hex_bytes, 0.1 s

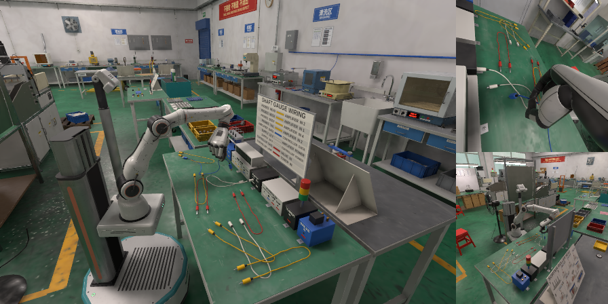R -32 621 1219, 3 100 -1, -35 0 -94, 0, tips 25 57 154, 27 74 156, 9 64 89, -15 62 79, -32 60 72. Base. Camera 1554, 0 42 91, 100 0 0

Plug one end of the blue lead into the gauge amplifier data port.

8038B78108048008B9FFF800800800800800800800800800800800800800800800800800800
